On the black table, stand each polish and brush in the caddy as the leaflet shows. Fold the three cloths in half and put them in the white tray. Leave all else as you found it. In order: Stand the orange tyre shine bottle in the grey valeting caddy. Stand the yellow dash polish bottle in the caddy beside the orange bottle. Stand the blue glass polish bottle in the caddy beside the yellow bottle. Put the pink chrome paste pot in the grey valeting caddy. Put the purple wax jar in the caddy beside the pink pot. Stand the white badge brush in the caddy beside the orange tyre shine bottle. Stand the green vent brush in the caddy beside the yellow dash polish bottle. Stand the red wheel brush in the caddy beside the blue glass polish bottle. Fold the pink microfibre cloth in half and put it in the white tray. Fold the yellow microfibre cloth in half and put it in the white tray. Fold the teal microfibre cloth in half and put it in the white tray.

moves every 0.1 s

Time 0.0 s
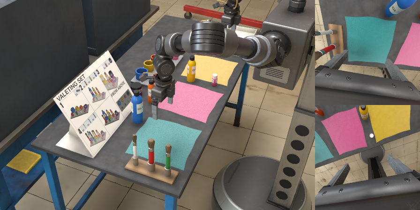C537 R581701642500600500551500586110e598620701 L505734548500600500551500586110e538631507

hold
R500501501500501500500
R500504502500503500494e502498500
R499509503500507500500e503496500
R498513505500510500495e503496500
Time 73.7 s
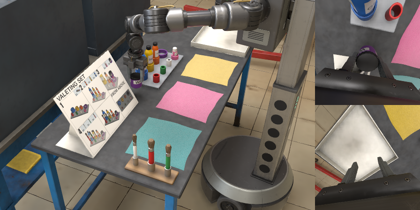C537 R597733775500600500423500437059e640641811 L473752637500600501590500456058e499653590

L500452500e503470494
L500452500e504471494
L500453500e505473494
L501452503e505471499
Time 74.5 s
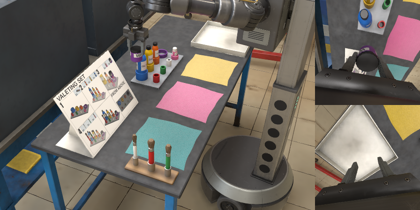C537 R597732775500600500423500437059e640641811 L475718643500600501590500457058e502631591

L515493544500496500500e499488538
L516498545500497500500e500490540
L516499545500497500500e500495540
L515500545500497500500e501498540
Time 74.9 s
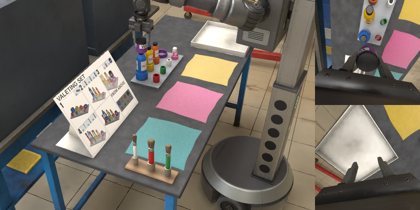C537 R597733775500600500423500437059e640641811 L481717661500600500592500461058e502628606

L515501545500497500500
L516502544500497500500
L516502545500497500500
L516503544500497500500
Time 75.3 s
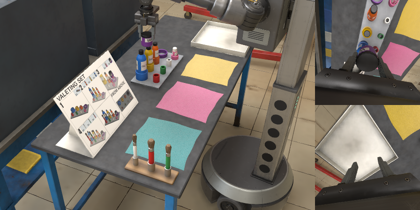C537 R597733775500600500423500437059e640641811 L487717678500600500594500465058e503628622

L516504544500497500500
L516504544501497500500
L516504544501497500500
L515505543500497500500
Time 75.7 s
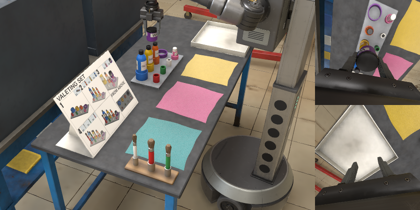C537 R597733775500600500423500437059e640641811 L493719696500600500595500469058e506632639

L516505544500497500500e518505544
L516505544
L516505544501498501500
L516506544500497501500
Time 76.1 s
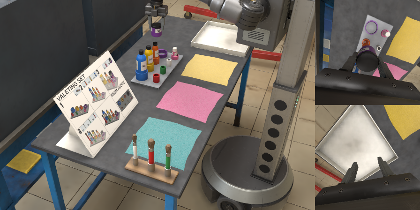C537 R597733775500600500423500437059e640641811 L499721713500600500596500473058e514634656

L516507543500497500500
L514514540500498500500
L512524534501498500500
L508535521
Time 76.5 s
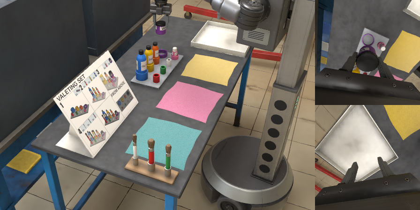C537 R597733775500600500423500437059e640641811 L504727729501600500597499476058e525642672

L503542509
L500546501
L499546500
L500544500
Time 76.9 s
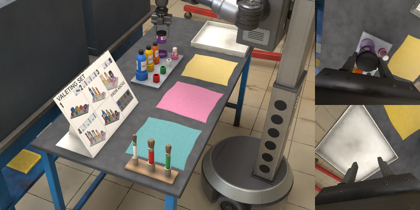C537 R597732775500600500423500437059e640641811 L505744731501600500597499476058e528655676

L501538500
L500528500500500501500
L500518500
L500509500
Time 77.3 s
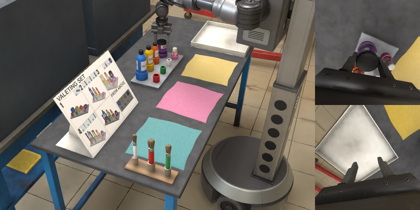C537 R597733775500600500423500437059e640641811 L505757731500600500597500476058e531664679

L500503499
hold
hold
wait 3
L499501499
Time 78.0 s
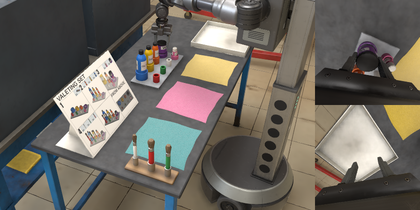C537 R597733775500600500423500437059e640641811 L505758731500600500597500476058e531665679

hold
L500503499
L500504500
L500505500
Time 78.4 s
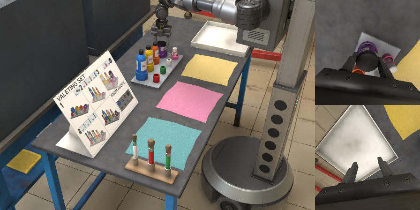C537 R597733775500600500423500437059e640641811 L505759731500600500597500477058e531666679

L500504500
L501505500
L501505500
L501505500
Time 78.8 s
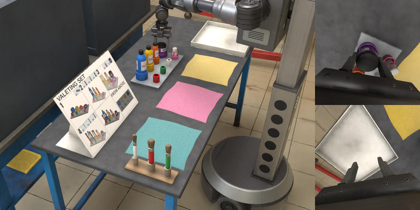C537 R597733775500600500423500437059e640641811 L505761731500600500597500477058e532668679

L500505500
L500505500
L500505500
L500504500
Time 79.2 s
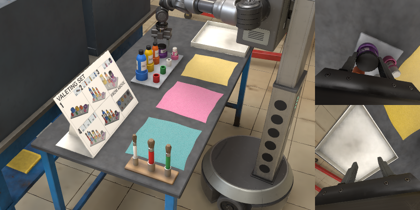C537 R597733775500600500423500437059e640641811 L505764731500600500597500476058e534670680

L500503499
L500502499
L500502500
L500502500
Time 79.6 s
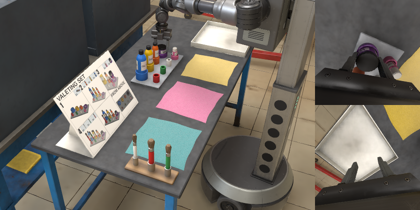C537 R597733775500600500423500437059e640641811 L505764731500600500597500476058e534671680

L500503500
L500499500
hold
hold
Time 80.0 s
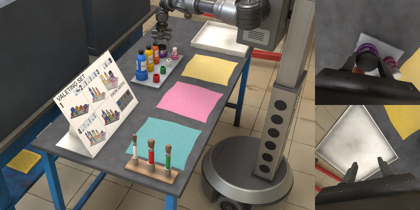C537 R597733775500600500423500437059e640641811 L505764731500600500597500476058e534671680

hold
hold
hold
L500500500500500500517
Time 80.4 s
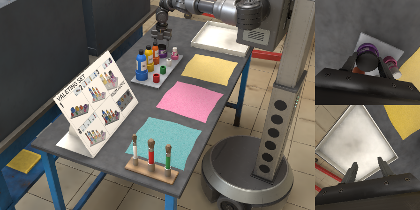C537 R597733775500600500423500437059e640641811 L505764731500600500597500476058e534671680

hold
hold
hold
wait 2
L500495499
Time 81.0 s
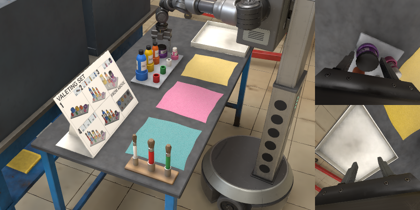C537 R597733775500600500423500437059e640641811 L505764731500600500597500476075e534671680

L500488499
L500476500
L500468500
L500459500
